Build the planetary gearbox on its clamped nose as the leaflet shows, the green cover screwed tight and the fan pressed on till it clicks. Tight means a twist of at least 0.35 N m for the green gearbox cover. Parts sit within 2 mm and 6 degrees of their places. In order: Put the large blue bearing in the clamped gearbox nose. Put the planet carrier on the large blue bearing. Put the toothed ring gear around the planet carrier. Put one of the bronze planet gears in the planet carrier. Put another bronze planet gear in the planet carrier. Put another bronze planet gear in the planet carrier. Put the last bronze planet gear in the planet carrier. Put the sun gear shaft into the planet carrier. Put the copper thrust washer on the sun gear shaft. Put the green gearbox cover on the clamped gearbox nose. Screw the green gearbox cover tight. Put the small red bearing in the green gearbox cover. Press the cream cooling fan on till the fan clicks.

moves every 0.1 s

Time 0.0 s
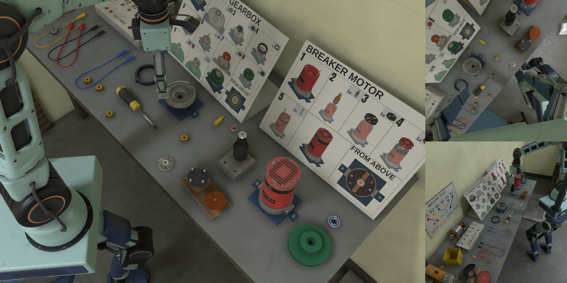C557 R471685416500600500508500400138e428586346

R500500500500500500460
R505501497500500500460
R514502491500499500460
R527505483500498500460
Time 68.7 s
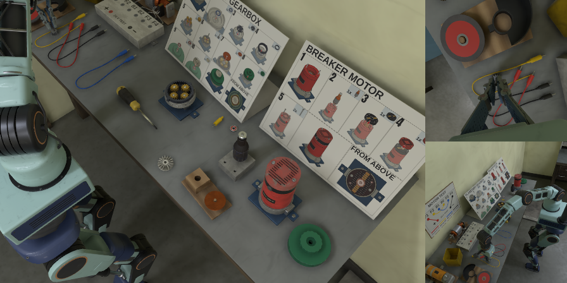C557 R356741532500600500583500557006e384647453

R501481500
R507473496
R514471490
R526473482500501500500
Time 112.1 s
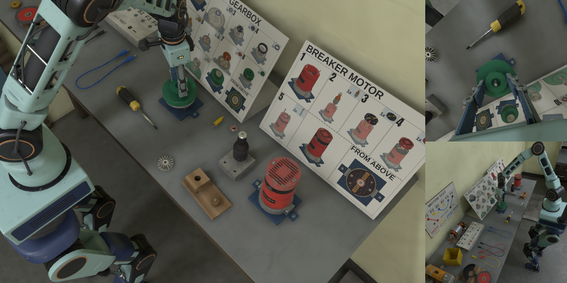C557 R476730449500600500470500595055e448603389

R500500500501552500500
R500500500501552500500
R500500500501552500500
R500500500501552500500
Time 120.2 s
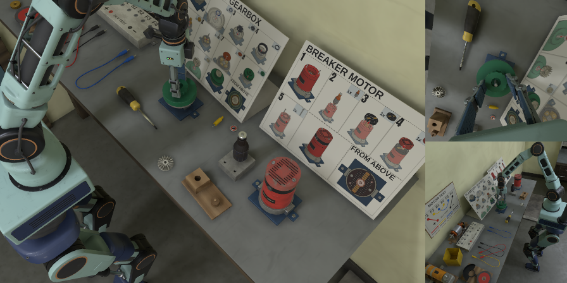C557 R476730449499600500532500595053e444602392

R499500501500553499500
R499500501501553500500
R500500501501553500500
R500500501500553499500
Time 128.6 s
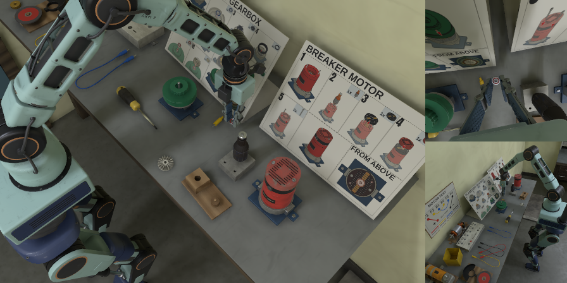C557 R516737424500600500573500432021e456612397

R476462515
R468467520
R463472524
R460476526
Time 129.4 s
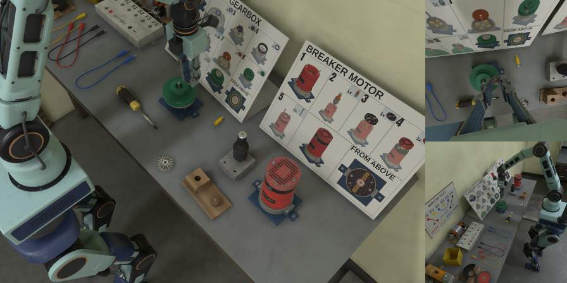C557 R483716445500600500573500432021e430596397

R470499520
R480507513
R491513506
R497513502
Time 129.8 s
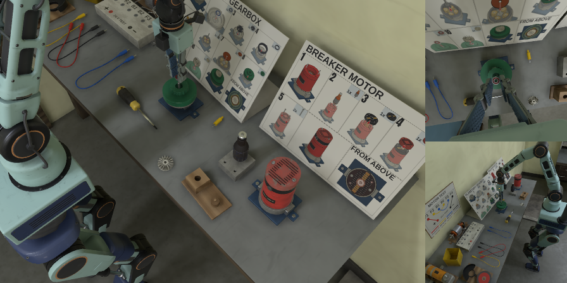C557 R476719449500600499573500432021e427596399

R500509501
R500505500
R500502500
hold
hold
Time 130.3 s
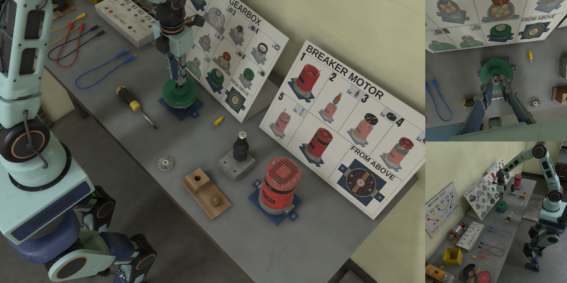C557 R476721449500600500573500432021e429596400

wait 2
R500501498
R499503497
R499504498
R500505500
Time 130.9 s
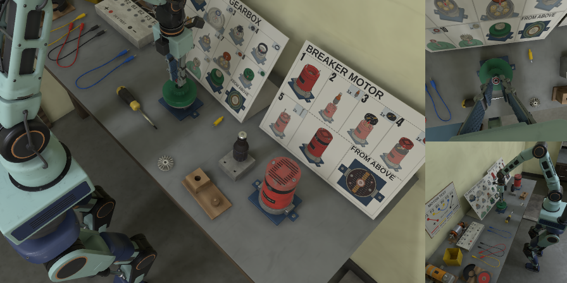C557 R476722449500600500573500432021e429596400

R500504500
R500502500
hold
hold
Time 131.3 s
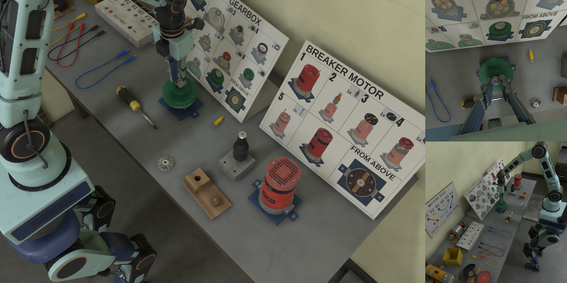C557 R476723449500600500573500432021e429597401

R500504500
R500507500
R500508500
R500506500
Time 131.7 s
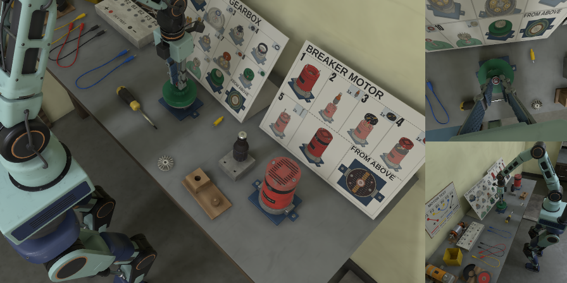C557 R476726449500600500573500432021e430598402

R500504500
R500502500
R500501500
R500501500500500500510
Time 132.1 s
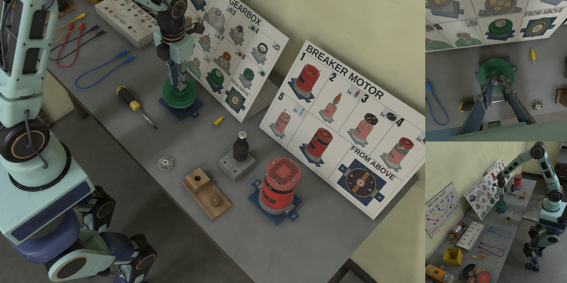C557 R476727449500600500573500432021e431598402

R500501500500500500507
R500500500
hold
hold
hold
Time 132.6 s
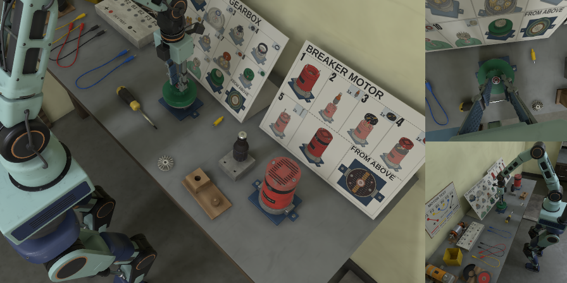C557 R476727449500600500573500432028e431598402

R500492500
R500483499
R499479496
R498482489
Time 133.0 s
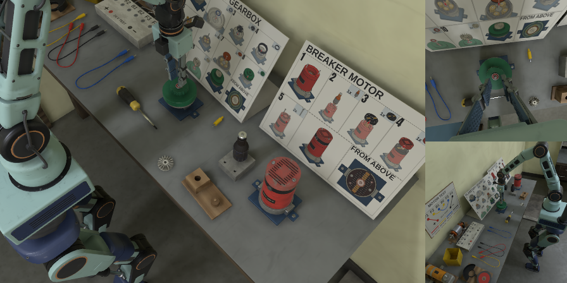C557 R475720447500600500573500432028e428596399

R497490475500500500500
R495496460500500500532
R494502453
R493506451
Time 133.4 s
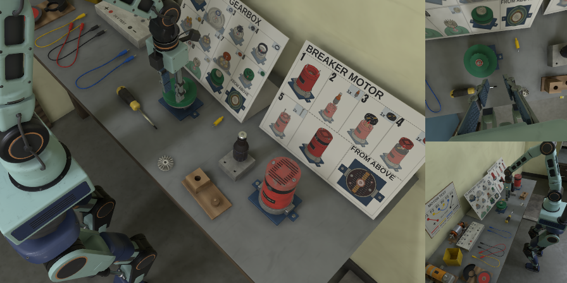C557 R473719430500600501573500432047e423591390

R493510450
R493512449
R493513450
R494516452
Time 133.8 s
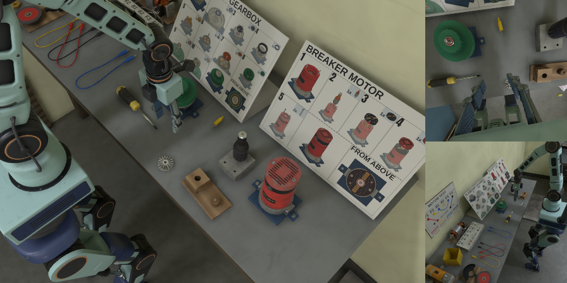C557 R470725408500600501573500432060e419588382

R494520456
R495522462
R496527472
R498530482
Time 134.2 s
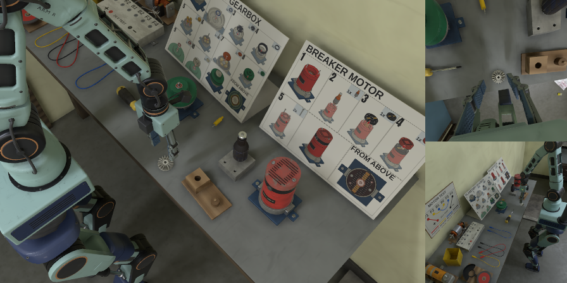C557 R467735394500600501573501432060e424589380

R499525491
R500516497
R500509500
R500504501
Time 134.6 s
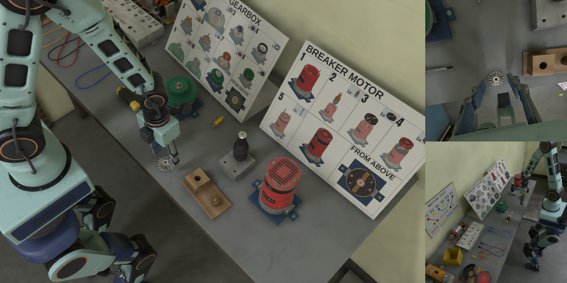C557 R467742392500600500573500432060e431592382

R500501500
hold
hold
hold
R499505500
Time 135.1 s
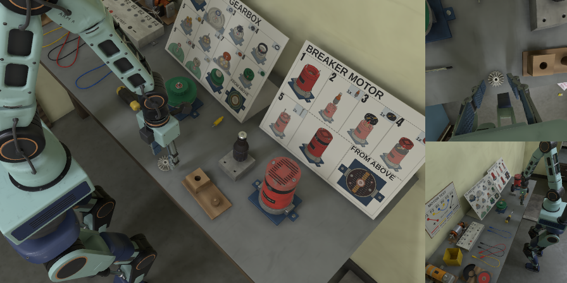C557 R467742392500600500573500432060e432592382

R498510499
R499512499
R500509499
R500506500
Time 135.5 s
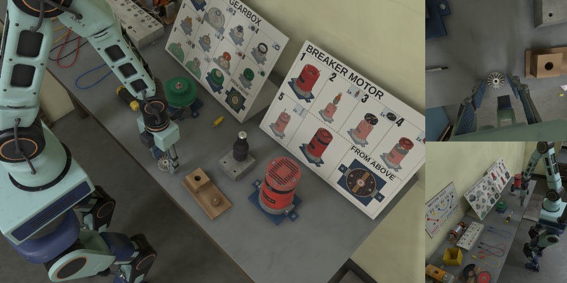C557 R467747392500600500573500432060e436595383

R500504500
R500502500
R500501500
R500501500500500500460
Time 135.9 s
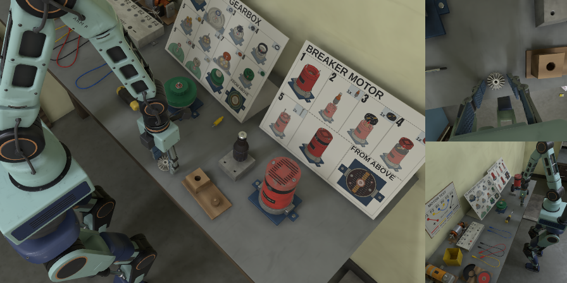C557 R467747392500600500573500432060e437595384

R500500500500500500460
R500500500500500500460
R500500500500500500460
R500500500500500500490
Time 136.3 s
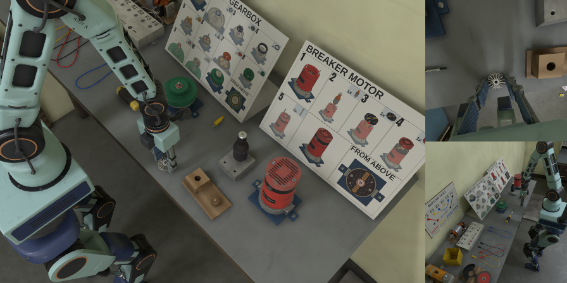C557 R467748392500600500573500432044e437595384

R500500500500500500490
R500500500500500500490
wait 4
R500491500
R500481501
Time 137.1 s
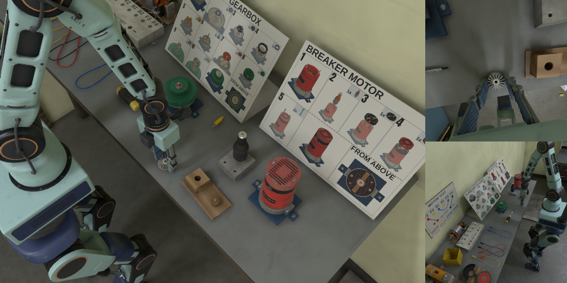C557 R467745392500600500573500432043e436594383

R500471506
R502464514
R504465527
R505469537
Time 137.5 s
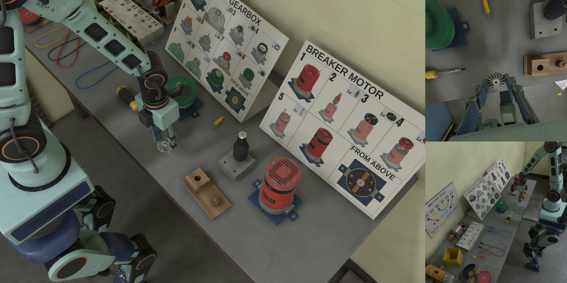C557 R468730400500600500573500432043e422589381

R507474544
R507478546
R507482547
R507484548
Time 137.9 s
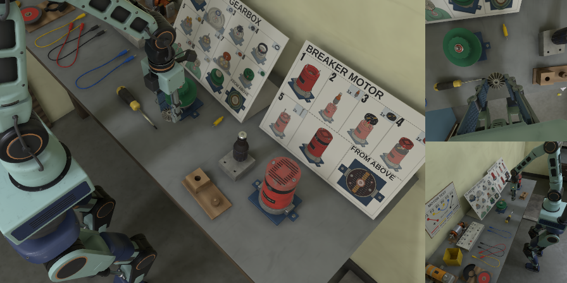C557 R471721420500600499573500432043e420589385

R507485550
R507487549
R508490548
R507494543
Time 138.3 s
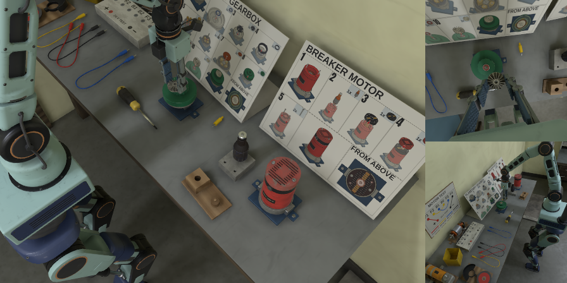C557 R475716441499600499573500432043e424592393

R505502532
R503509521
R502512511
R501512503
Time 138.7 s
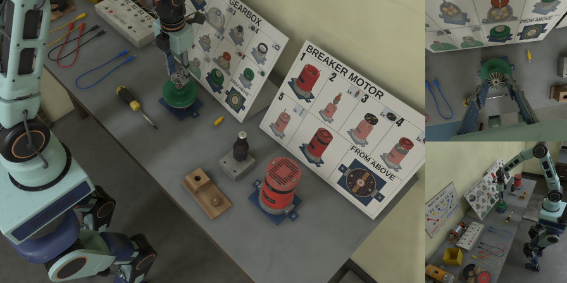C557 R476719449500600499573500432043e428596400

R500508500
R500505500
hold
hold
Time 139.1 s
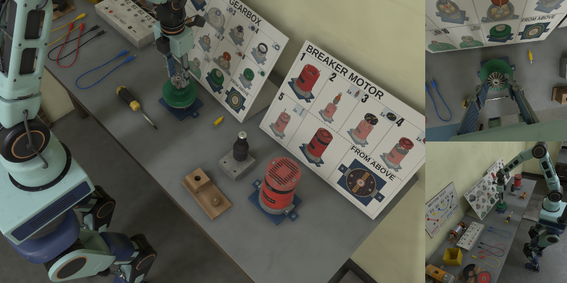C557 R476721449500600500573500432043e429596400

hold
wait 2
R499502499
R498503498
R499504498
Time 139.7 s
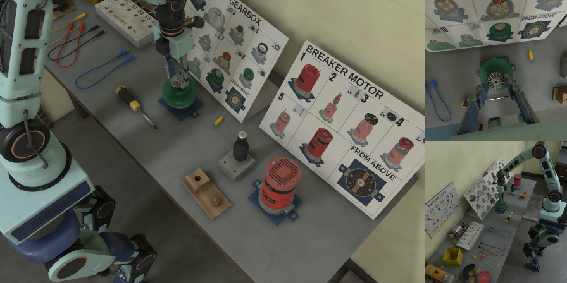C557 R476722449500600500573500432043e429596400

R500505499
R500505500
hold
hold
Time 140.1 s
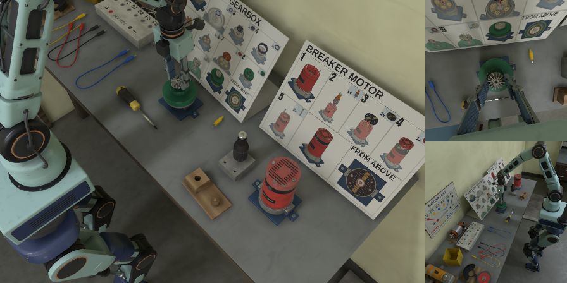C557 R476724449500600500573500432043e429597401

R499502500
R500503500
R499505500
R499507499
R500506500
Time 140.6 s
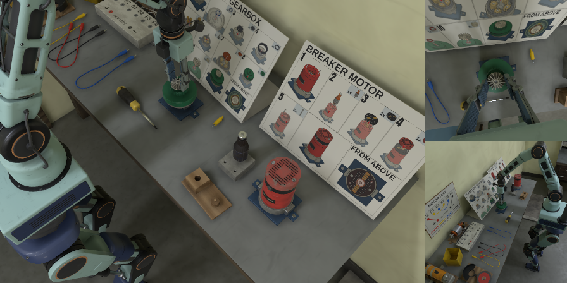C557 R476725449500600500573500432043e430597402

R500505500
R500505500
R500507500
R500509500
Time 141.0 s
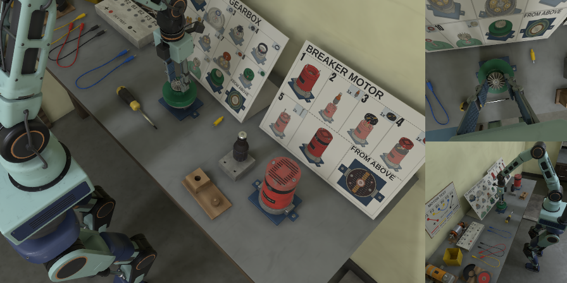C557 R476726449500600500573500432043e430598402

R500510500
hold
hold
R499506500
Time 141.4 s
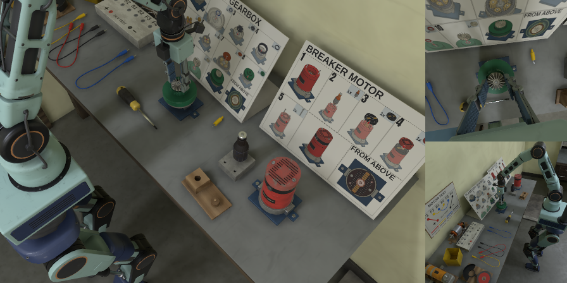C557 R476726449500600500573500432043e430598402

R499502500
R499500500
R500497500500500500500
R500495500
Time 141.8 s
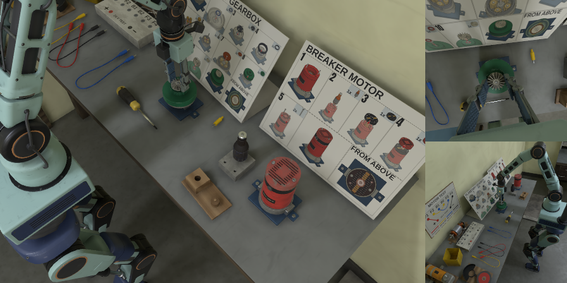C557 R476726449500600500573500432043e430598402

R500495499
hold
hold
R500499500
R500500500
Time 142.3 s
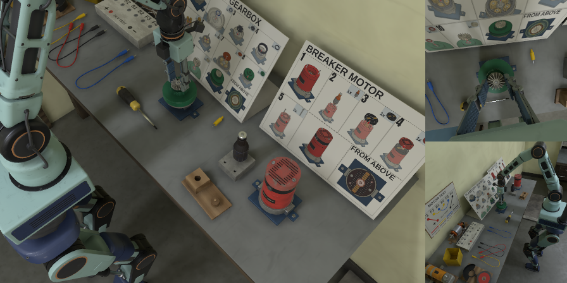C557 R476726449500600500573500432043e430597401

R500501500
R500502500
hold
R500501500500500500512
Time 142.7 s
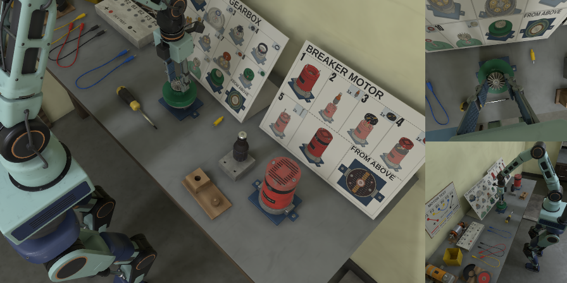C557 R476726449500600500573500432043e430598402

hold
hold
hold
hold
hold
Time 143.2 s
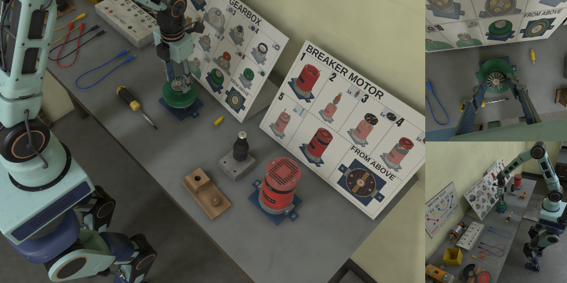C557 R476726449500600500573500432056e430598402

R500491500
R499479499
R498464498
R495455496
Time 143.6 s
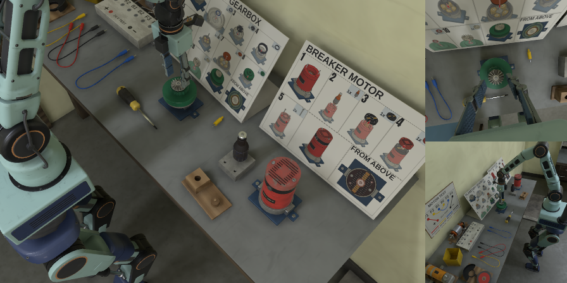C557 R475717448500600500573500432056e426595398

R489456490
R484464485
R485478486
R489490490
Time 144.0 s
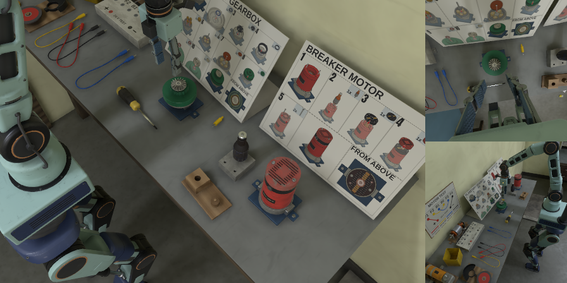C557 R470702443501600501573500432056e416589388

R494498495
hold
hold
hold
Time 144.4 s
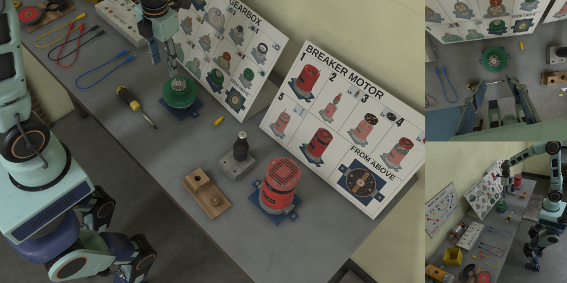C557 R468701442500600500573500432056e415588387

hold
hold
hold
hold
